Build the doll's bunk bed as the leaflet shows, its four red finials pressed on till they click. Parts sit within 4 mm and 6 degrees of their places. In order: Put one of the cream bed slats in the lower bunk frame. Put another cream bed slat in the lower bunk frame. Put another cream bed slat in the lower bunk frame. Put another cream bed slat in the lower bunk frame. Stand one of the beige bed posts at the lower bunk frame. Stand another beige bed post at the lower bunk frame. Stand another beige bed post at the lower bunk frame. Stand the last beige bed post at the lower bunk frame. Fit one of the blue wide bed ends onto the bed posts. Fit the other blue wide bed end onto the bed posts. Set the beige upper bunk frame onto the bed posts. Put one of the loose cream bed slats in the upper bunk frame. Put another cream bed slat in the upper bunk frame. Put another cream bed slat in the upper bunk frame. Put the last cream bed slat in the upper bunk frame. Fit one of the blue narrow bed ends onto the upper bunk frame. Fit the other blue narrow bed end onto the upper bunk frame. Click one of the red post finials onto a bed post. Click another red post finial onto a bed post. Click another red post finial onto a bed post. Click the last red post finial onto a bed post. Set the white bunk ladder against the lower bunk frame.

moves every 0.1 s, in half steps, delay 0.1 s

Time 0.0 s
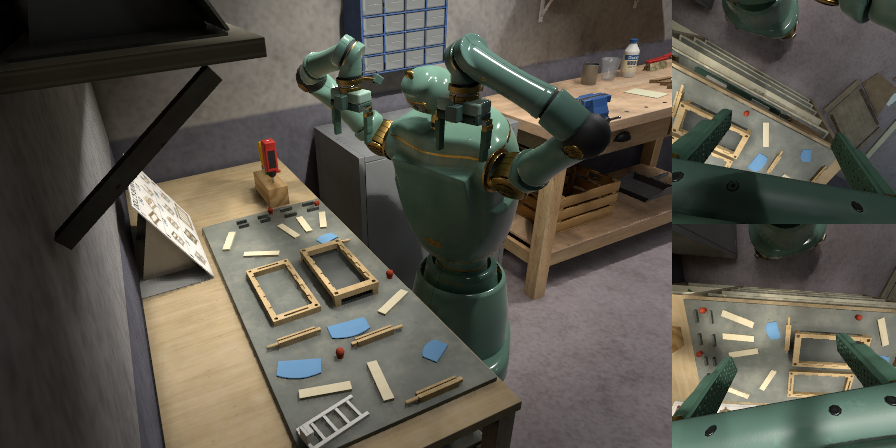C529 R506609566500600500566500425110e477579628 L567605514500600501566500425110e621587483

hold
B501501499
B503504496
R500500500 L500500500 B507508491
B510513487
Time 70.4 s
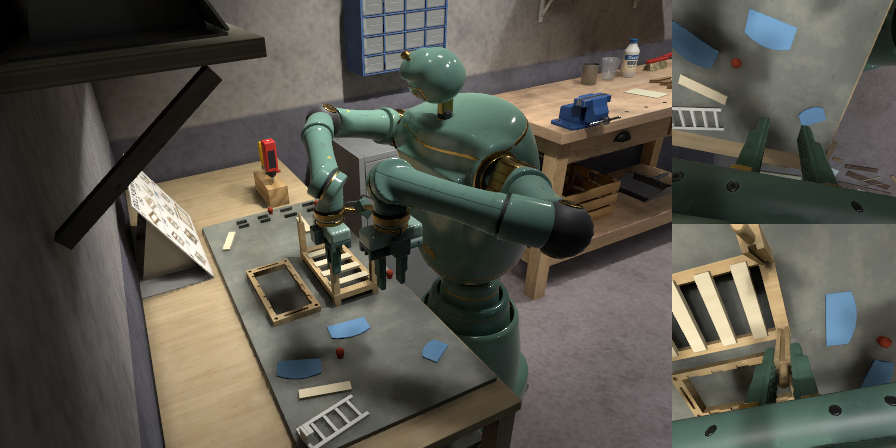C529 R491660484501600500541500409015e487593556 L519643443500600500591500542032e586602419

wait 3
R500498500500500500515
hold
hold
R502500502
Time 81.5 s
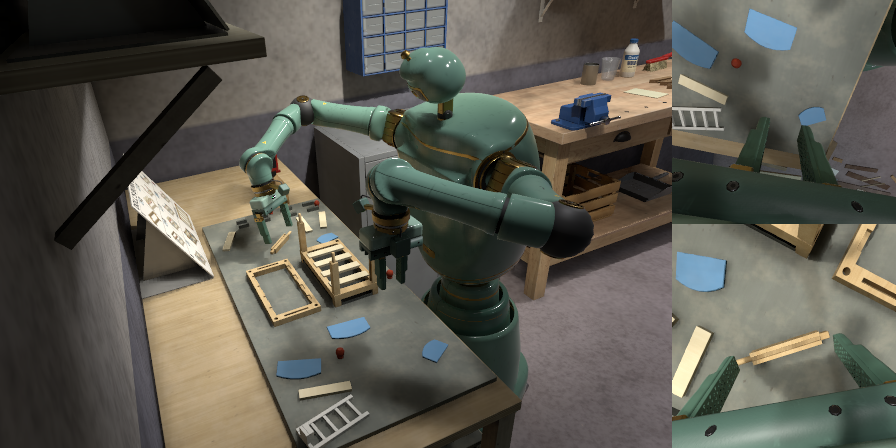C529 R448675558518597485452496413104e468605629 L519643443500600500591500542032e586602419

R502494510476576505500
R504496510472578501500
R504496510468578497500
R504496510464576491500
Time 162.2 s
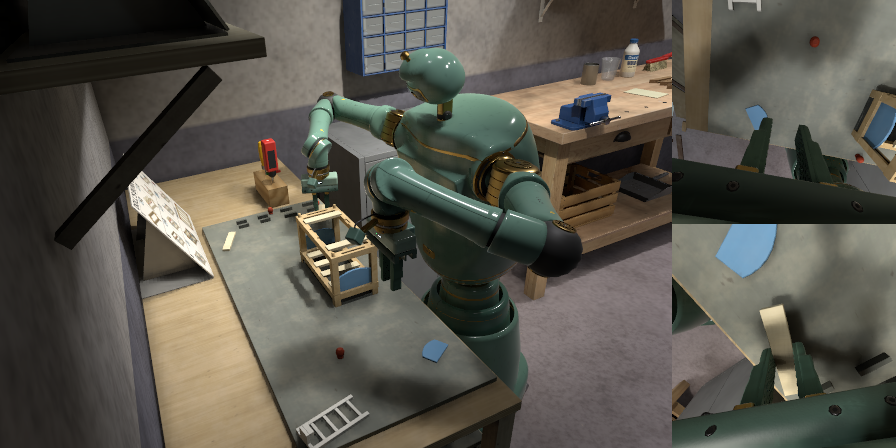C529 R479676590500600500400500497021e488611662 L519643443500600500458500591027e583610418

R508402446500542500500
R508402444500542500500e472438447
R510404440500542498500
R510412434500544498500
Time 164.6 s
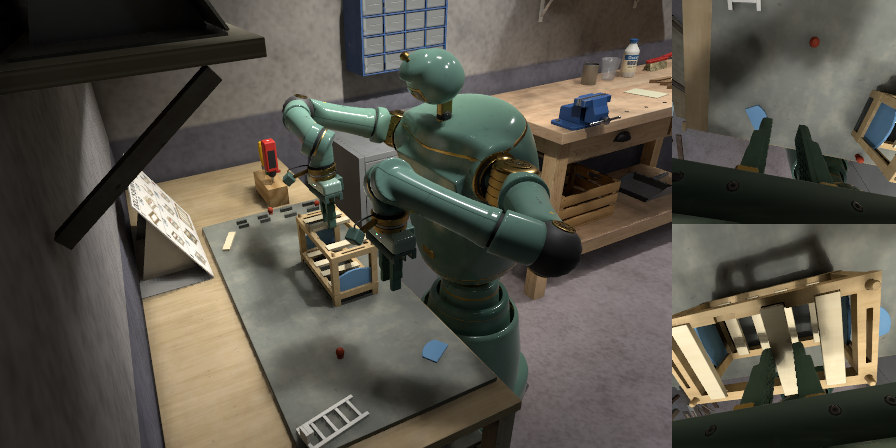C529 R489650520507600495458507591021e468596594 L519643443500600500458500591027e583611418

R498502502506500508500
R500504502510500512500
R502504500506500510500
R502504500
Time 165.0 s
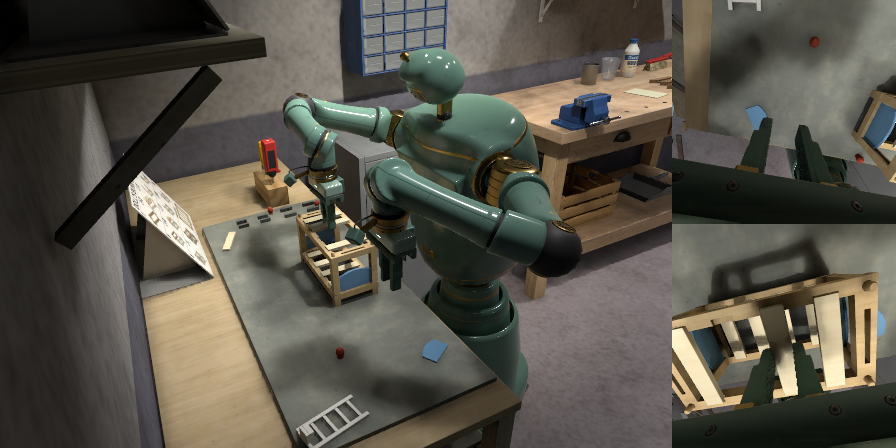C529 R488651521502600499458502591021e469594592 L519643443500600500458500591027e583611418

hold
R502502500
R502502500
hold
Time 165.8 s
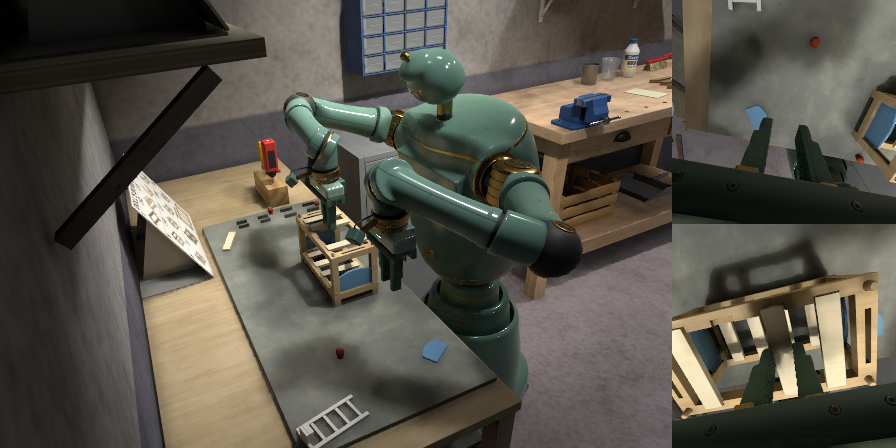C529 R488651520501600500458500591021e469594591 L519643443500600500458500591027e583611418

R502500502500500500517
hold
hold
hold
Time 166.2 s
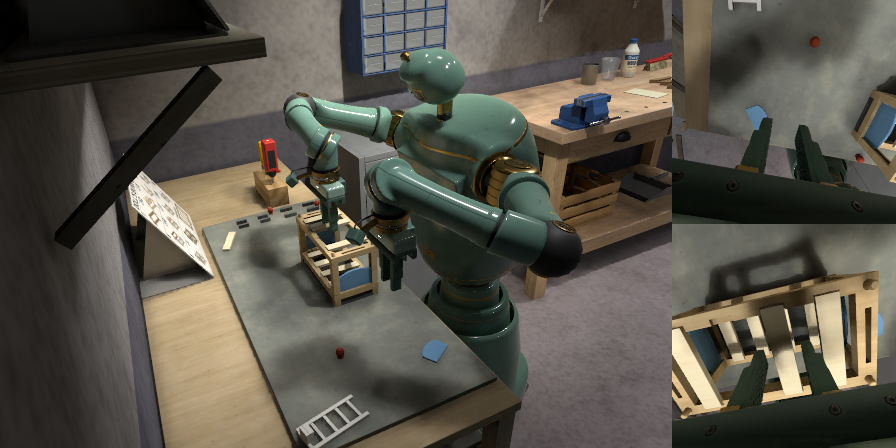C529 R488651520501600500458500591038e469594591 L519643443500600500458500591027e583611418

hold
R500490500
R498480502
R482472513500492500500
R459466526500484500500
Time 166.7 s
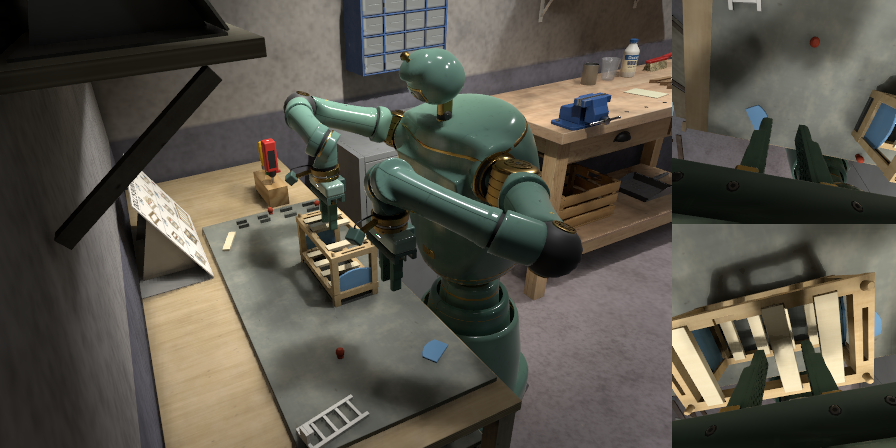C529 R488649521501600500458500591038e469593591 L519643443500600500458500591027e583611418

R431468541500476500500
R412476551500470502500
R402480558500466502500
R402486560500464500500
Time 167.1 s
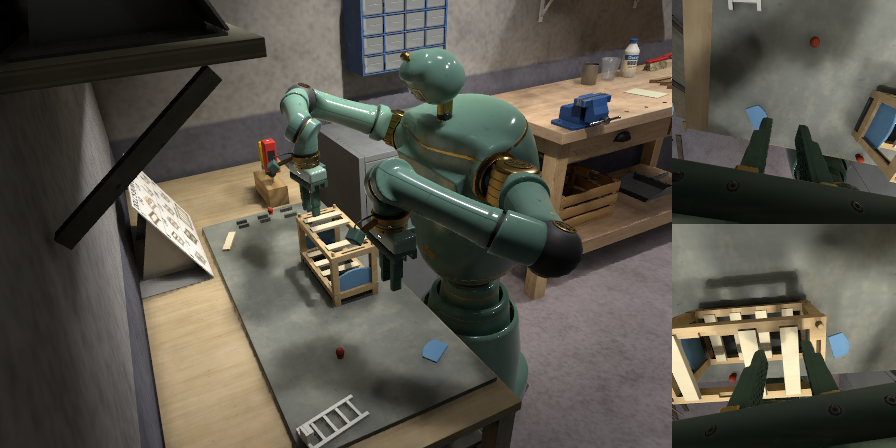C529 R474643528500600500443500582038e469589602 L519643443500600500458500591027e583611418

R402492558500466500500
R400496560502466502500
R402498560502466502500
R402500558500464502500
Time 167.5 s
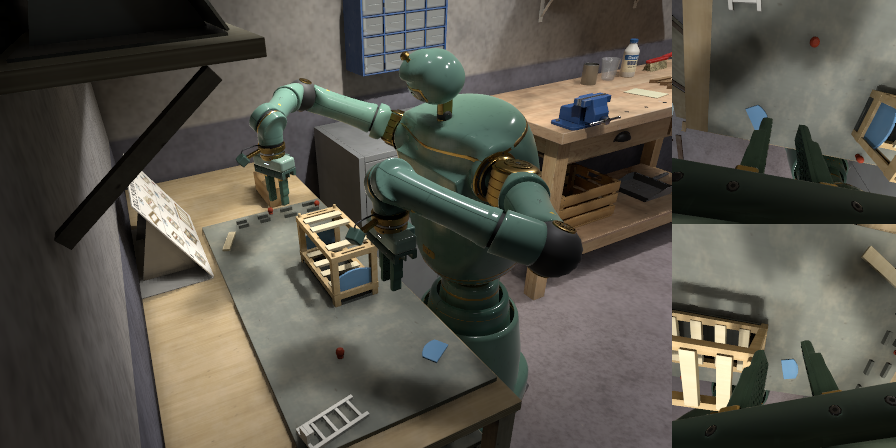C529 R452641541501600500423501564038e470589612 L519643443500600500458500591027e583611418

R406514554500464502500
R412532551502464502500
R422556547502466502500
R431576541500466502500
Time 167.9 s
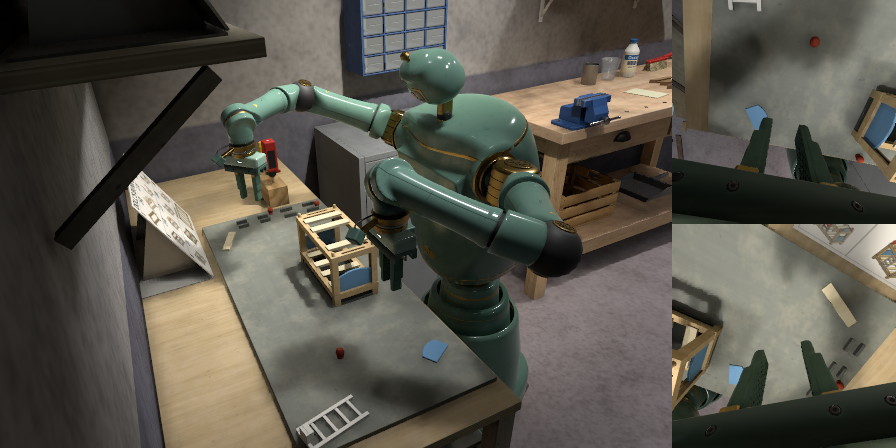C529 R431644553501600500409501541038e469591615 L519643443500600500458500591027e583611418

R435588536500464502500
R437590534502464502500
R441588534502468502500
R447582532500470502500
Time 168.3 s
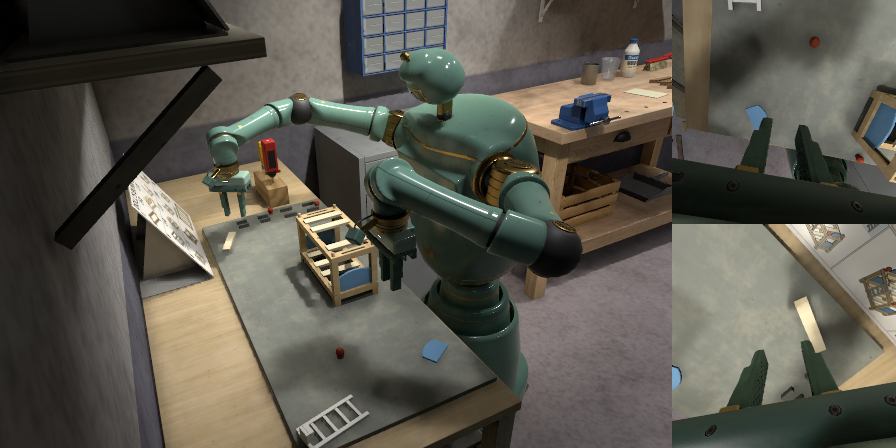C529 R416662561500600500401500515038e466601614 L519643443500600500458500591027e583611418

R465564521500478502500
R480542511500488502500
R492522502
hold
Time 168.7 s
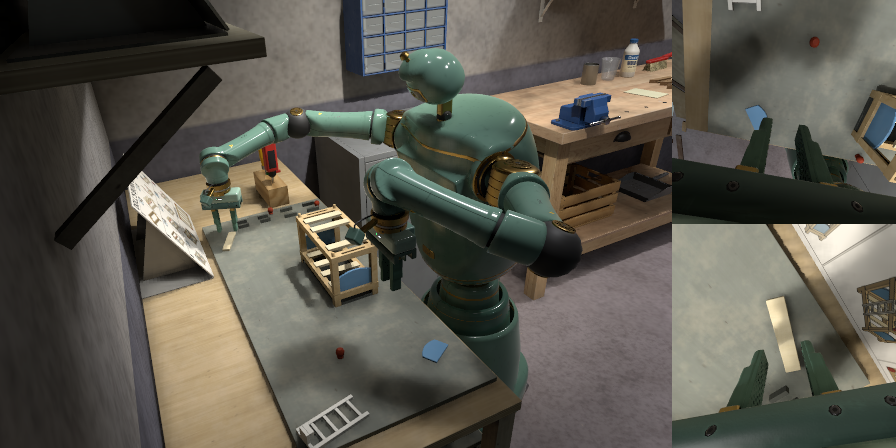C529 R407676566500600500400500498038e464610611 L519643443500600500458500591027e583611418

hold
hold
R502512498
R502526496500502500500
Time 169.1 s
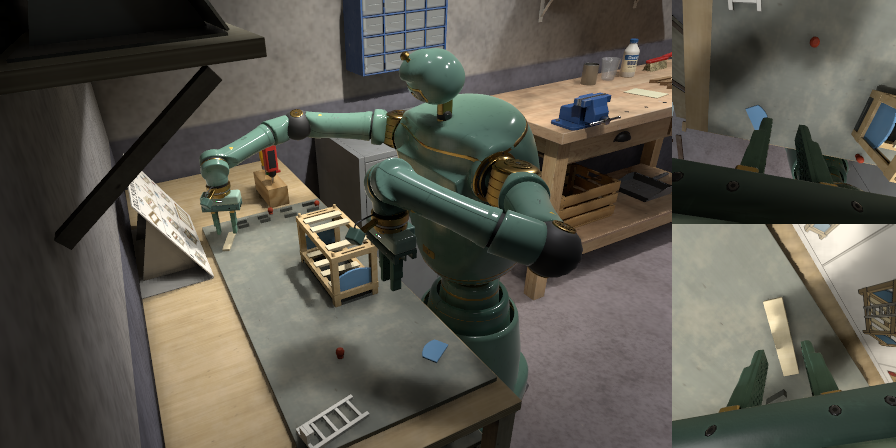C529 R407677566500600500400500498038e464611611 L519643443500600500458500591027e583611418

R502530498
R502528500
R500520500
R500512500
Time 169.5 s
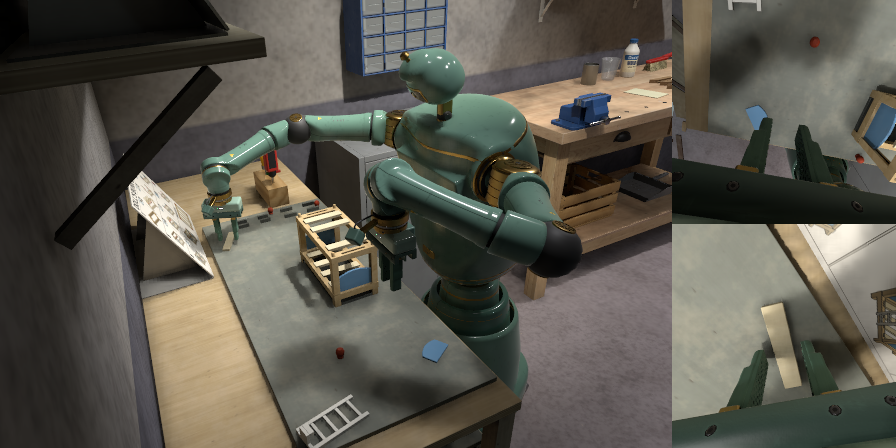C529 R407683566500600500400500499038e464614610 L519643443500600500458500591027e583611418

hold
hold
R502498500
hold
R502498500498500500462
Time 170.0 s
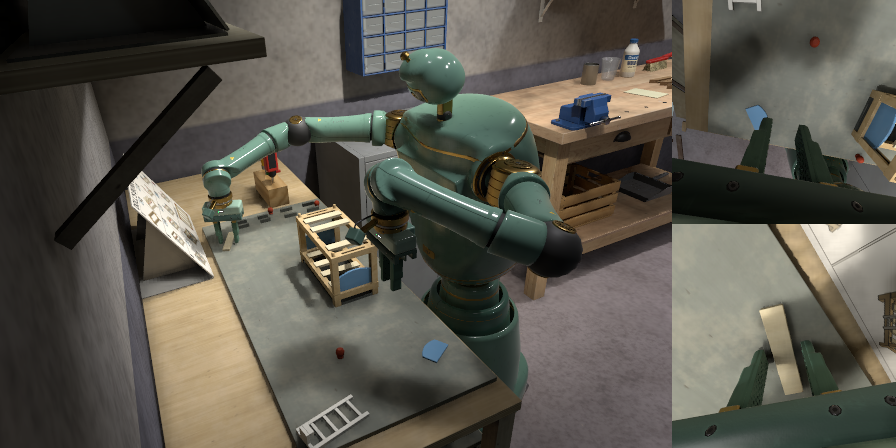C529 R407685566500600500400500499038e464615609 L519643443500600500458500591027e583611418

hold
R500498500500500500500
hold
hold
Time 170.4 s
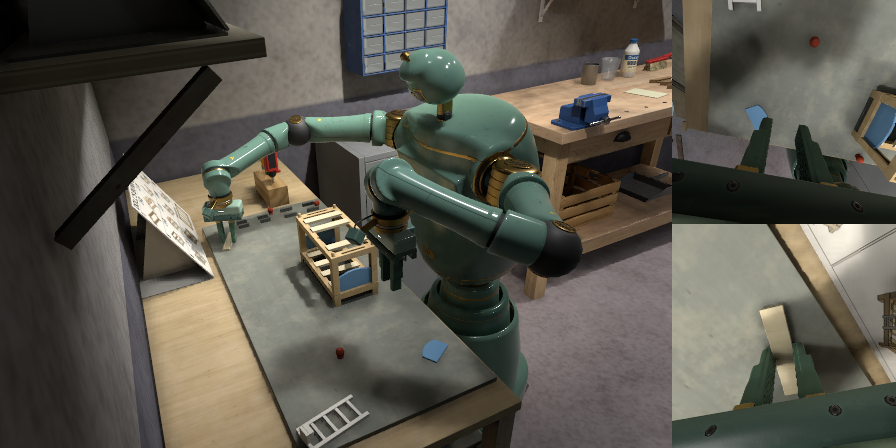C529 R407685565500600499400500499021e464615610 L519643443500600500458500591027e583611418

R502488502
R504474500
R514450493500506500500
R525432483500514500500
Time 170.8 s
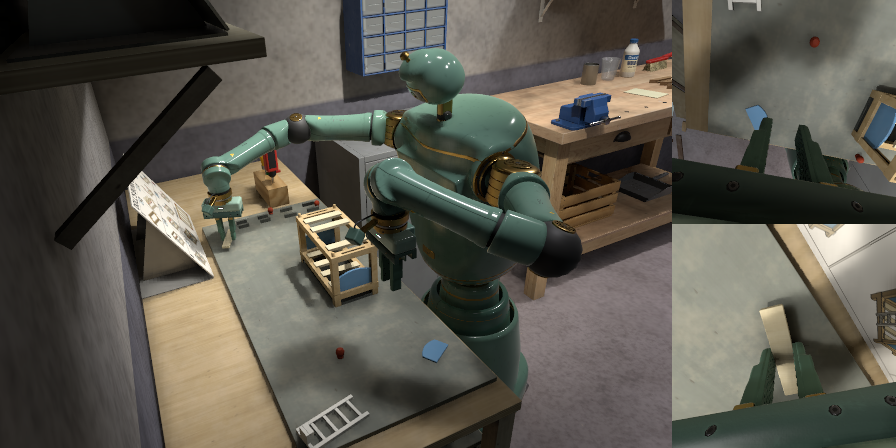C529 R408681565500600499400500500021e464614610 L519643443500600500458500591027e583611418

R541420472500522500500
R555412464500528498500
R563408462500532498500
R563410462500532500500
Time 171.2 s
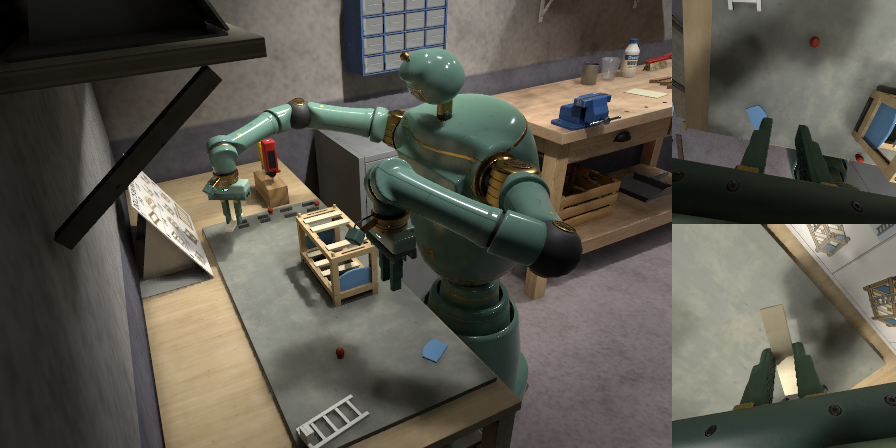C529 R418663559499600500402499518021e465603614 L519643443500600500458500591027e583611418

R565412462500532500500
R567416460498532498500
R574432453498532498500
R582454447500532498500
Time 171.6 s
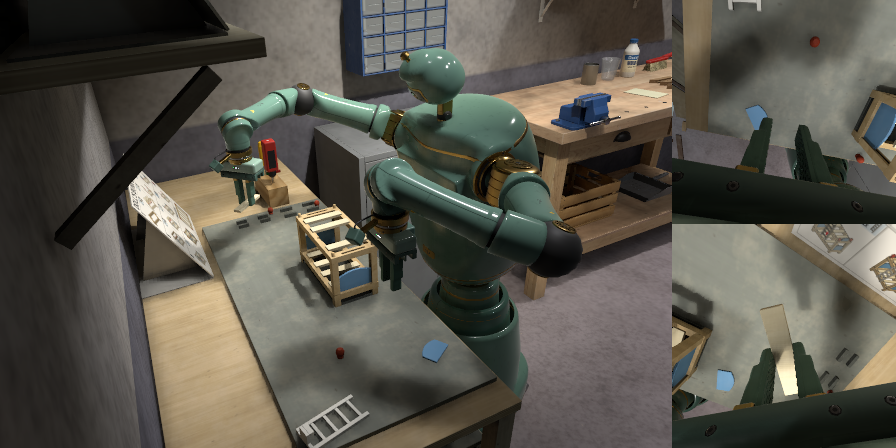C529 R432645550499600499409499541021e468593614 L519643443500600500458500591027e583611418

R590476441500530498500
R594492436500530498500
R596498434500532498500
R600500432498532498500
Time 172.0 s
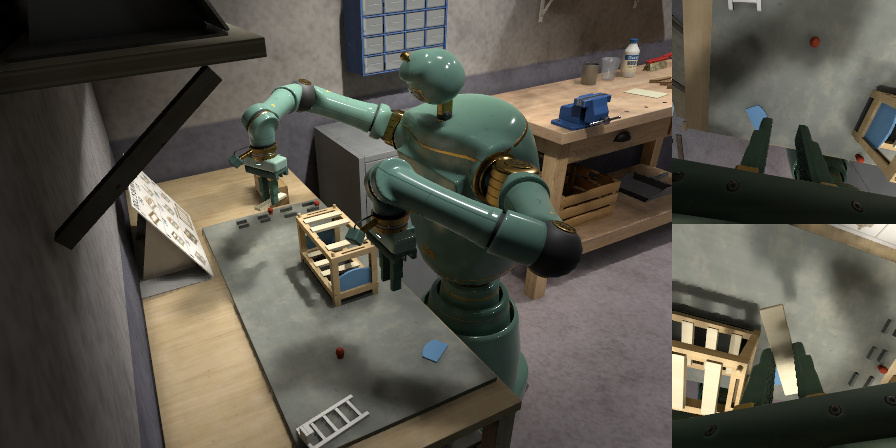C529 R452641537499600500421500562021e469589609 L519643443500600500458500591027e583611418

R600502434498532500500
R598506434498532500500
R596510434498530498500
R596516434500530498500
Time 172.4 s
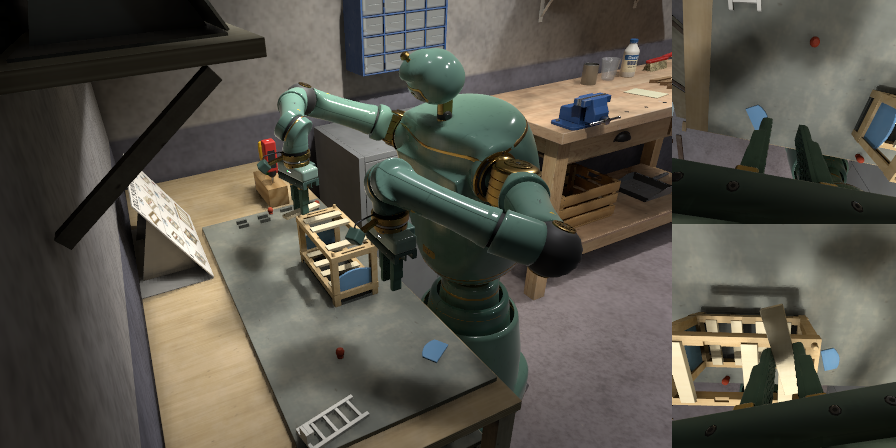C529 R473642523499600500439500579021e470588598 L519643443500600500458500591027e583611418

R590520441500530498500
R580520447498526500500
R557520464498518500500
R529516481498510498500
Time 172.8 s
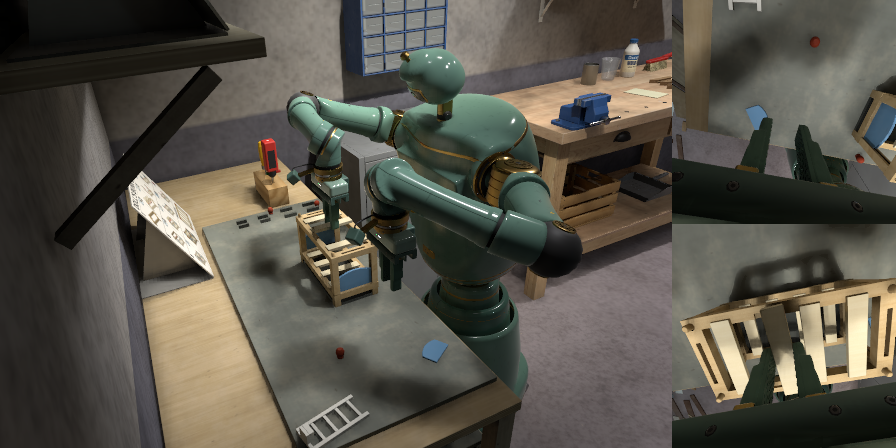C529 R492646511499600500456500590021e472591582 L519643443500600500458500591027e583611418

R510510494
R502502500
hold
hold
R500504500496500494500
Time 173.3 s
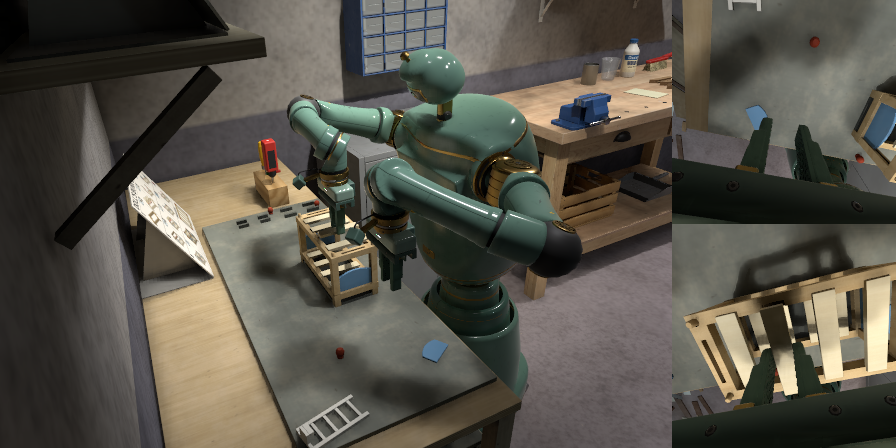C529 R494648509500600499459501591021e473593579 L519643443500600500458500591027e583611418

R500508502494500488500
R500508502494498490500
R500506502
R500504502500500500500
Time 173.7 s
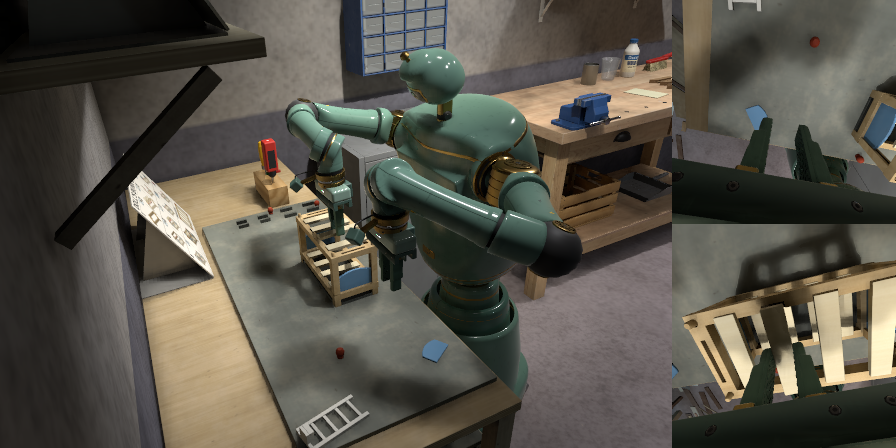C529 R494649509506600496458507591021e471596582 L519643443500600500458500591027e583611418

R498502502
R498502500506500508500
R498504500511500514500
R502504500
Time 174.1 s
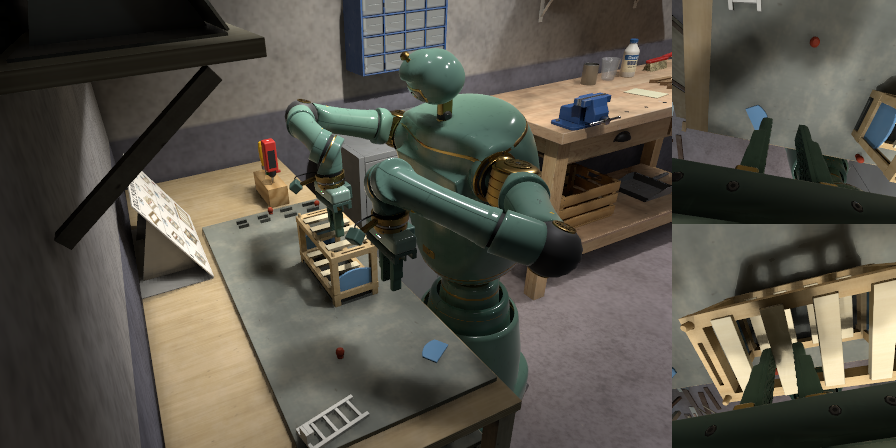C529 R493650509504600497458504591021e471595581 L519643443500600500458500591027e583611418

R502504500
hold
hold
R502502500500500502500
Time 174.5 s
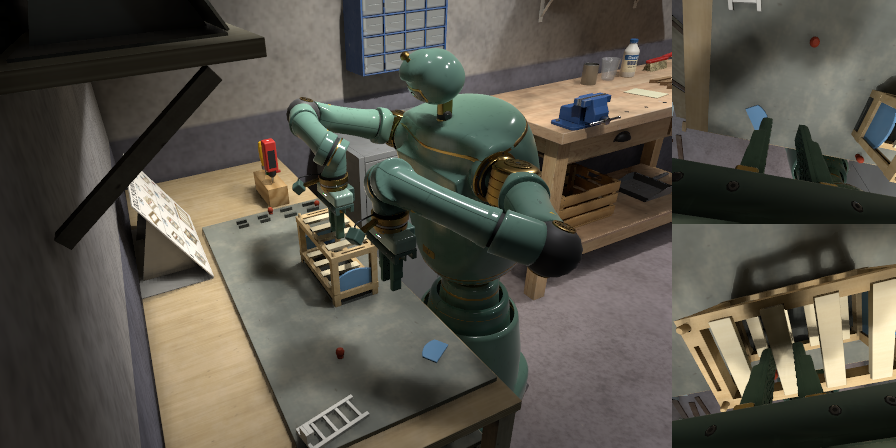C529 R493651509501600500458500591021e472594579 L519643443500600500458500591027e583611418

hold
hold
R500500500500500500500
hold
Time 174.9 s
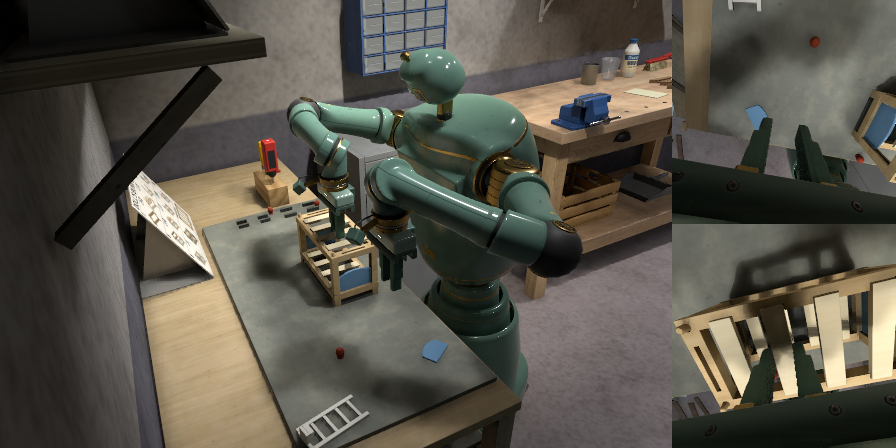C529 R494651509500600501458499591021e472594579 L519643443500600500458500591027e583611418

hold
hold
R502498502500500500515 L502498500500500500540
L502498500500500500540
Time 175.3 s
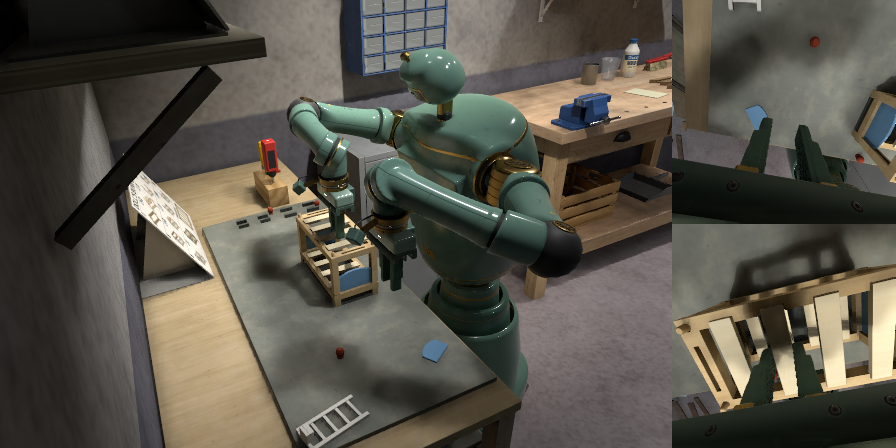C529 R493651509500600501458499591021e472594579 L519643443500600500458500591027e583611418

L500500502500500500535
R500500500 L500500502
hold
R500492500 L510510500500510500500
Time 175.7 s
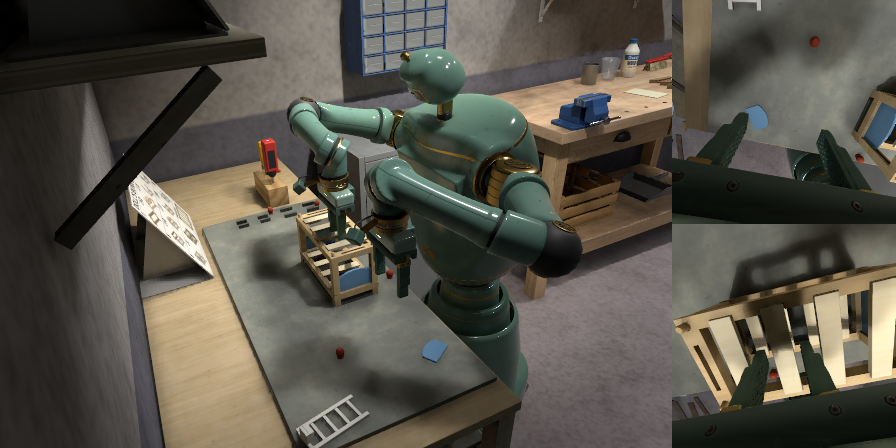C529 R494651509500600501458499591036e472594579 L519643443500600500458500591076e583611418

R500480502 L522528497498524500500
R493474518500500502500 L538552495498546500500
R481472541 L554572494500566500500
R468478567 L562582494500578500500
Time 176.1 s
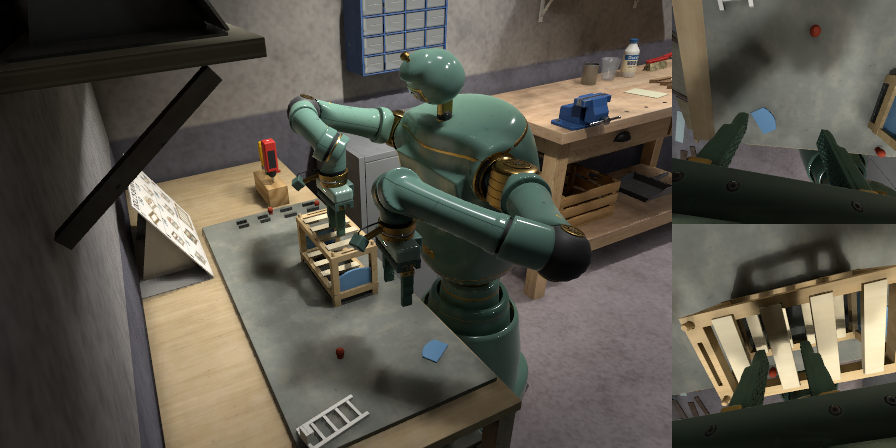C529 R493648511500600501458499591036e472592580 L524650442501600499476501597076e588613417

R457488588 L564586494500580500500
R452494598 L558582494500574500500
R452494600 L552578494500566500500
R452494602 L538562495500546500500
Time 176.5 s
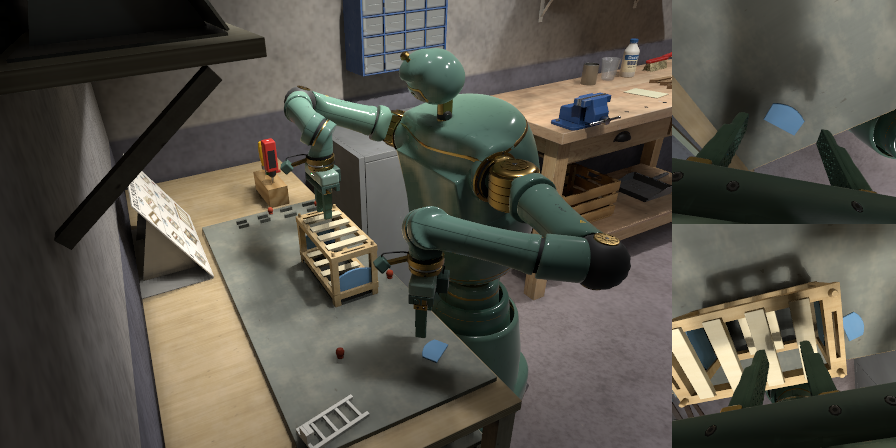C529 R484645528499600500458499591036e469590599 L537669441500600499535500594076e605618418

R452494602 L520538497500524500500
R450496602 L508518500500510500500
R450496602
R452494602
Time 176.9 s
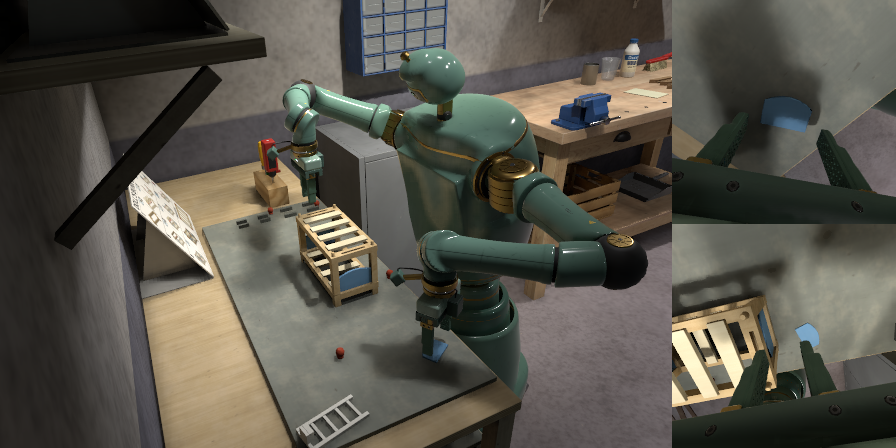C529 R473644550499600500458500591036e470592623 L542679440500600500556500583076e611620420

R452494602
R452496598
R452496596 L502500500
R463496577
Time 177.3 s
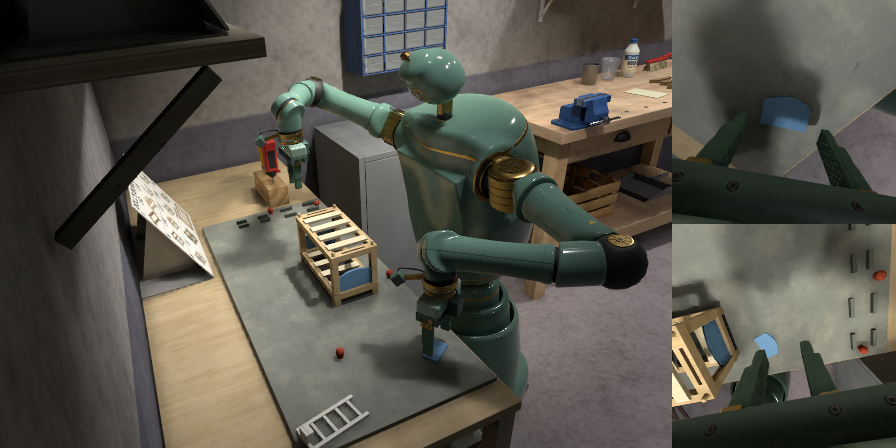C529 R462643572499600500458500591036e477595643 L543679440500600500556500583076e611620420

R474496555
R487498529502500500500
hold
R500498502
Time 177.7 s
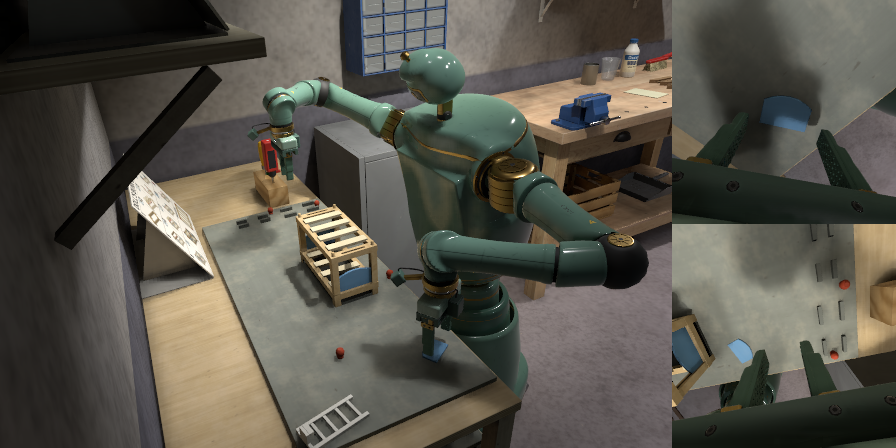C529 R456642584500600500458500591036e482597652 L543679440500600500556500583076e612620420

R500498500500500500500
hold
L500510502
L498524504500502500500
